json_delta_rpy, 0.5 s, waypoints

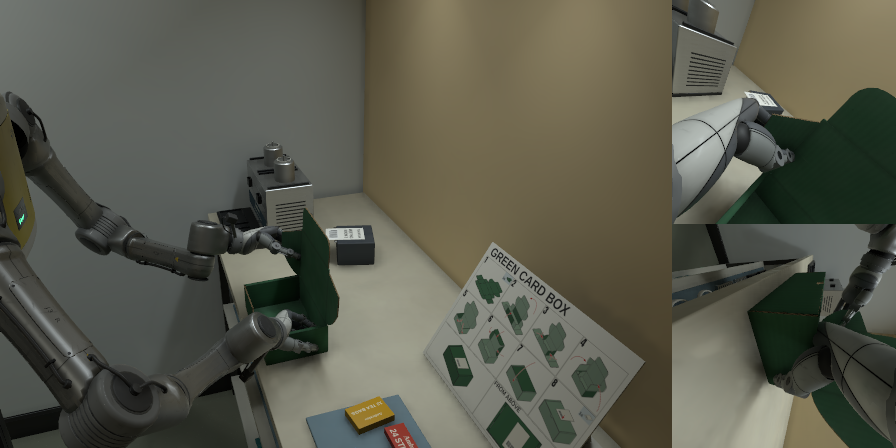R 653 -126 852, 78 2 -62, -3 100 1, 5, tips 18 44 133, 24 66 134, 6 65 134, -11 65 131. L 684 97 964, 71 -57 -41, -62 -78 0, 0, tips 17 -43 135, 25 -57 135, 7 -58 135, -11 -60 133. Base. Camera 376 -1119 1651, 29 85 -43, 95 -32 -1

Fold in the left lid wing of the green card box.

{"right": {"position": {"x": 2.0, "y": -0.9, "z": -9.4}, "rotation": {"roll": -0.3, "pitch": -2.5, "yaw": -0.3}, "grip": 0.01, "thumb": {"thumb_x": 0.9, "thumb_y": 16.2, "thumb_z": -6.0}, "index": {"index_x": -0.1, "index_y": -1.6, "index_z": -0.8}, "middle": {"middle_x": -0.1, "middle_y": -4.2, "middle_z": -1.4}, "ring": {"ring_x": 0.0, "ring_y": -1.9, "ring_z": -1.1}}, "left": {"position": {"x": -0.5, "y": -5.2, "z": -2.1}, "rotation": {"roll": -0.3, "pitch": 0.1, "yaw": 21.1}, "thumb": {"thumb_x": 0.1, "thumb_y": -14.6, "thumb_z": -5.0}, "index": {"index_x": -1.0, "index_y": 3.1, "index_z": -1.1}, "middle": {"middle_x": -0.6, "middle_y": 7.2, "middle_z": -3.9}, "ring": {"ring_x": 0.0, "ring_y": 7.0, "ring_z": -3.0}}, "base": {"forward": 0.2, "left": 0.1, "turn_left": 0.0}}
